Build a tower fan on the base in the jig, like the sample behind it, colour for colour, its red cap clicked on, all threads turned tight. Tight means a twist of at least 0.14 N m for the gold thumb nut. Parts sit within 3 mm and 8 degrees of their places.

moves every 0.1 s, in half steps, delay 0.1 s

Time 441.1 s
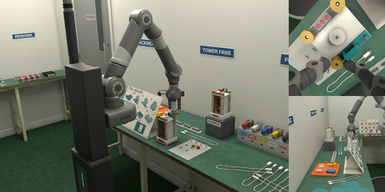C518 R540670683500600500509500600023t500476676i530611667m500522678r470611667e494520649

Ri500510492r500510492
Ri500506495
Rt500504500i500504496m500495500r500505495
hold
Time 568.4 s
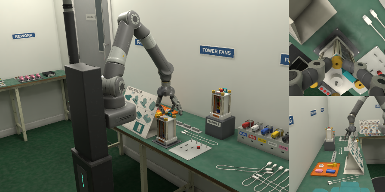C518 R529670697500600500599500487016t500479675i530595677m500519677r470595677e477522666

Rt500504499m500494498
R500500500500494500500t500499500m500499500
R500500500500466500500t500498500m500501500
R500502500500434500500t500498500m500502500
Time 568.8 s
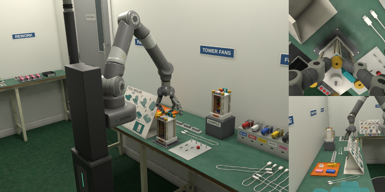C518 R528670697500600500600500492018t500478676i530595677m500520678r470595677e477522666

R502502501500420500500
R502500501500420500500
R500498500500420500500
R500498500500420500500
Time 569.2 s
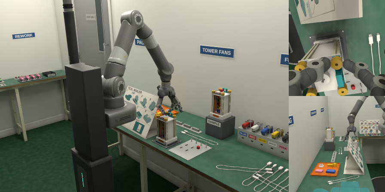C518 R529670697500600500590500543021t500477676i530595677m500521678r470595677e481521662

R500500500500420500500
R500500500500424500500
R501500498500454500500
R501500498500486500500
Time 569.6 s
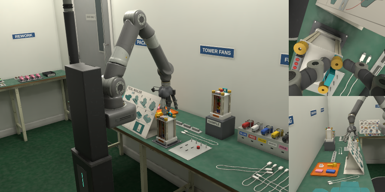C518 R529670697500600500545500589022t500477676i530595677m500521678r470595677e485521658

hold
hold
Rt500504500i500530480m500496500r500530480
R499500502500506500500
R499500502500536500500t500501499i500523484m500498499r500523484
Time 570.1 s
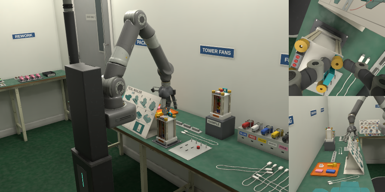C518 R529670697500600500543500590021t500477676i530601673m500521678r470601673e486521658

R500500500499566502500t500504498i500504497m500493497r500504497e480502521
R500500500499578502500t500508496i500492506m500488495r500492506
R500500500500582500500t500509497i500492506m500487495r500492506
R498498499500582500500i500492506r500492506
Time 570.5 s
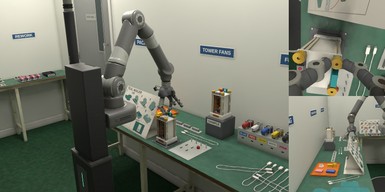C518 R529670697499600500576501564017t500478675i530620661m500519677r470620661e483521661

R498498499500580500500i500492505m500488496r500492505
R500498500498580499500i500492505r500492505
R500498500498574499500i500492505r500492505
R500498500500546500500i500492505r500492505
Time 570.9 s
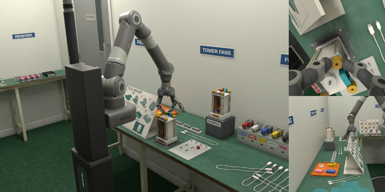C518 R529670697499600500600501507017t500479675i530610668m500519677r470610668e478522666

Ri500492505r500492505
Rt500509497i500492504r500492504
Ri500492504r500492504
hold
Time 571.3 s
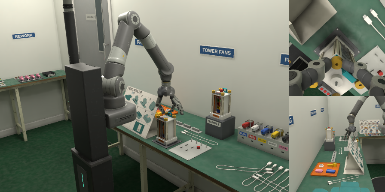C518 R529670697499600500599501486017t500479675i530600673m500519677r470601673e477522667

hold
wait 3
Rt500504499m500493498
R500498500501494498500t500499500m500499500
R500498500501466498500t500499500m500501500
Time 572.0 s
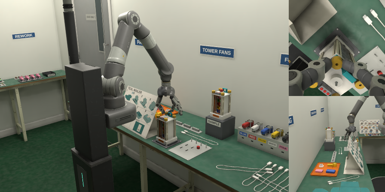C518 R529670697499600500599501487016t500479675i530595676m500519677r470595676e477522667

R500498500500436500500t500498500m500502500
R500498500500422500500
R500500500500418500500
R501500498500420500500
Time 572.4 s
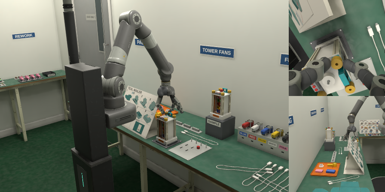C518 R529670697500600500596500528021t500477676i530595676m500521678r470595676e479521664

R501500498499420502500i500508496r500508496
R500500500499420502500i500511494r500511494
R500500500500426500500
R500500500500454500500t500499500i500511493m500501500r500511493
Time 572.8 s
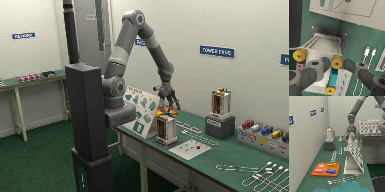C518 R529670697500600500561500579022t500476676i530601673m500521678r470601673e484521659

Ri500511493r500511493
Ri500510494r500510494
R500500500500500500500i500509494r500509494
Ri500508494r500508494
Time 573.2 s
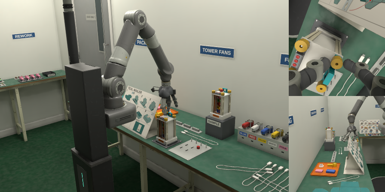C518 R529670697500600500544500590023t500476676i530614665m500522678r470614665e486521658

Rt500504500i500508493m500496500r500508493
Rt500505500
R500500500500508500500m500496500r500503497
R498500499500536500500t500502499i500501500m500496499r500500501
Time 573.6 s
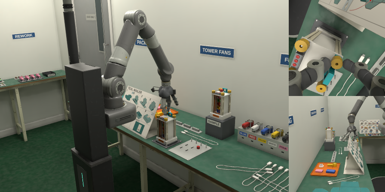C518 R529670697500600500543500590020t500477676i530623658m500520678r470623658e486521658

R500500500500566500500t500505497i500494505m500491496r500495505
R500500500500578500500t500508496i500493506m500486494r500493506
R500500500500580500500i500492506r500492506
R500498500500582500500t500509497i500492506r500492506
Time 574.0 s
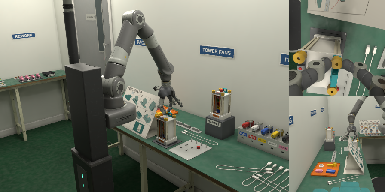C518 R529670697500600500577500564017t500479675i530620661m500519677r470621661e483521661

R500498500500582500500i500492506r500492506
R500498500500580500500i500492505r500492505e473504524
R500498500501574498500i500492505r500492505
R498498499501546498500i500492505r500492505
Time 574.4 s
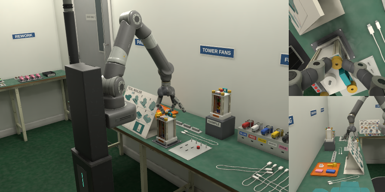C518 R529670697499600500600501507016t500479675i530611667m500519677r470610668e478522665

Ri500492505r500492505
Ri500492505m500487495r500492504
Ri500492504
Rt500506498i500496502m500490497r500498501
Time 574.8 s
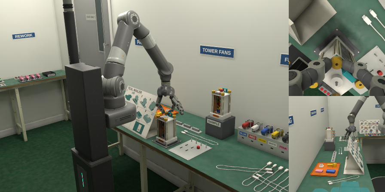C518 R528670697500600500599500486016t500479675i530601673m500519677r470601674e476522667

R500500500t500502499i500502499m500497499r500502499
R501500498499494502500t500499500i500505497m500501500r500504499
R501500498497464501500t500498500m500502500r500503499
R500500500498434499500
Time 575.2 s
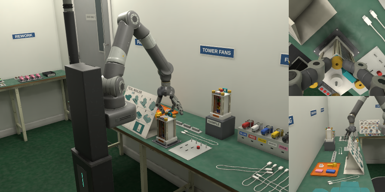C518 R529670697500600500599500488018t500478675i530600674m500520678r470601674e476522667

R500500500500422500500
R501500498502420501500
R500500500500418500500
R500498500500418500500
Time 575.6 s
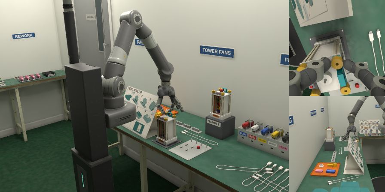C518 R529670697500600500590500543021t500477675i530602672m500521678r470602674e481521663

R500498500500420500500
R500500500500426500500
R500500500500454500500i500504498r500504497
R500500500
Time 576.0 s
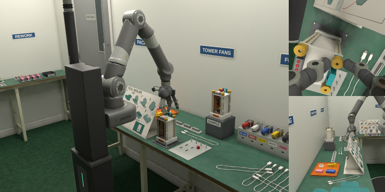C518 R529670697501600500549500587021t500477675i530602672m500521678r470602674e485521659

hold
hold
hold
hold
hold
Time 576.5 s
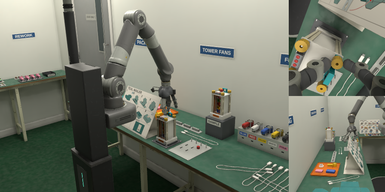C518 R529670697501600500544500590021t500477675i530606671m500521678r470606671e485521658

R500502500
hold
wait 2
Rt500503501i500519486m500496501r500519486
R500500500499506502500
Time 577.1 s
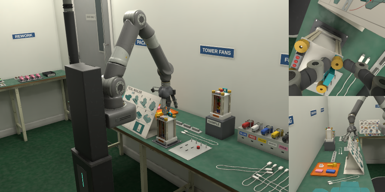C518 R529670697501600500544500590021t500477675i530606671m500521678r470606671e485521658

R500500500499534502500t500499500m500499500
R500500500500564500500t500502498i500503497m500495497r500503497
R498500499500578500500t500506497i500494505m500489495r500493505
R498500499500582500500t500509497i500492506m500487495
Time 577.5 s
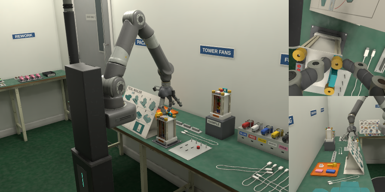C518 R529670697500600500571500571019t500478675i530623658m500519678r470623658e484521660

R500500500500582500500i500492506r500492506
R500498500500580500500i500492506m500487495r500492505
R500498500500580500500t500508497i500492505r500492505
R500500500500574500500i500492505r500492505
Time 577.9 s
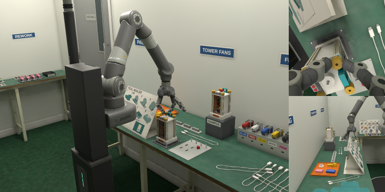C518 R529670697499600500599501515017t500479675i530613666m500519677r470612666e480522664

R500498500501546498500i500492505
Ri500493504r500495504
Ri500493504r500495503
Ri500493504r500494504
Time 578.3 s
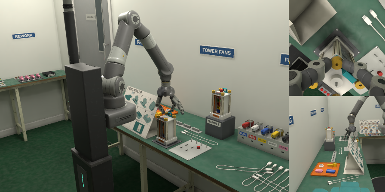C518 R529670697500600500599500486016t500479675i530605671m500519677r470606670e477522666

Ri500494503r500493504
Ri500494503r500493504
Rr500494503
R501498498
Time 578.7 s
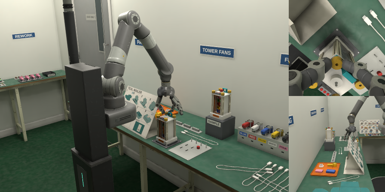C518 R529670697500600500599500487016t500479675i530596675m500519677r470598675e477522666

hold
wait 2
Rt500504499m500493498
R500498500499494502500t500501500m500499500
R500498500497466501500t500498500m500501500
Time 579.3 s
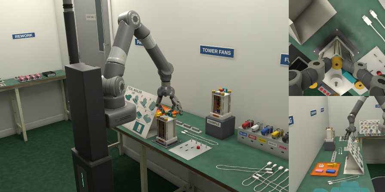C518 R529670697500600500599500487017t500479675i530595676m500519677r470595676e477522666

R500498500500436500500m500501500
R498498499500422500500
R499500497500418500500
R500500500500418500500m500500499
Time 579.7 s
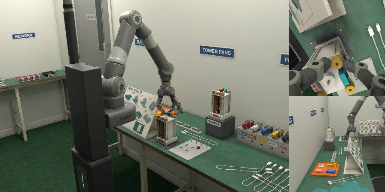C518 R529670697500600500596500528021t500477675i530595676m500521678r470595676e480521663

R500500500500420500500e515498486
R500500500500420500500
R500500500500426500500
R500500500500454500500
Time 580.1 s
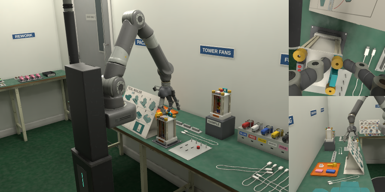C518 R529670697500600500561500579021t500477675i530595676m500521677r470595676e484521660

hold
hold
hold
hold
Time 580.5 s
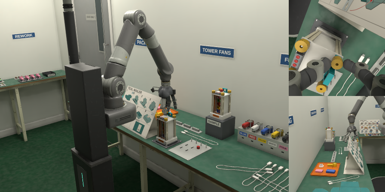C518 R529670697501600500543500590021t500477675i530595676m500521677r470595676e485521658

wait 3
R501502498t500503501i500530481m500497501r500529481
R501502498499506502500
R500500500499534502500t500503501m500501501
R500500500500566500500t500501499i500506495m500496498r500507495
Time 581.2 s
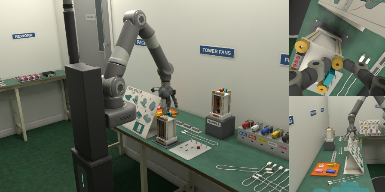C518 R529670697500600500545500589019t500478676i530618663m500521678r470616664e485521658

R500500500500580500500t500505497i500498502m500490496r500495504
R500500500500580500500t500508496i500492507m500486494
R500500500500580500500i500491508m500487495r500492506
R498498499500582500500t500509497i500491507m500487495r500492506
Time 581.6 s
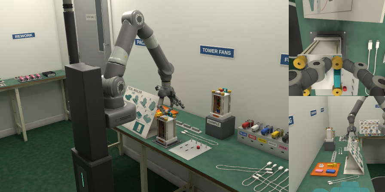C518 R529670697499600500586501552017t500479675i530621660m500519677r470619662e482521662

R500498500501580498500i500492506r500492505
R500500500501574498500i500495504r500492505
R500498500500546500500r500492505
Ri500499501r500492505
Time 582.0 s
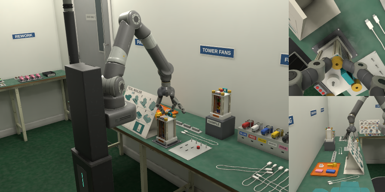C518 R529670697500600500600500493016t500479675i530610669m500519677r470609668e478522666

Rr500492505
Rm500487496r500491504
hold
Rt500508497r500495502
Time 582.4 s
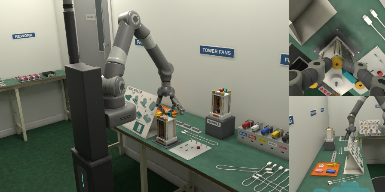C518 R529670697500600500599500487017t500479675i530607671m500519677r470600674e477522667

Rt500504499i500501500m500493498r500501500
Rt500501500m500500499r500503499
R500500500500482500500t500499500m500502500
R500500500500448500500t500498500i500500501r500502499
R500500500500426500500i500501500
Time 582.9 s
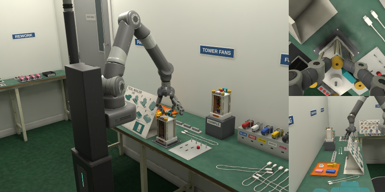C518 R529670697500600500599500489018t500479676i530607671m500520678r470598675e478522666

R501500498500420500500
R500500500500420500500
R500500500500420500500
R500500500500418500500
